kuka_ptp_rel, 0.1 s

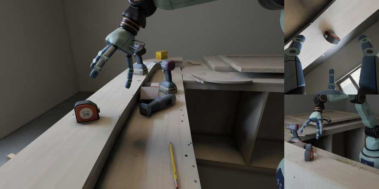R joints 8 19 67 23 59 -44, 641 -7 242, 47 25 -85, 74 40 53, 142, tips 0 -82 146, 71 41 147, -70 41 147. Torso joints 174. Camera 428 448 358, 19 -91 -36, -98 -19 -4

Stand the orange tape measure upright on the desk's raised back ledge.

END
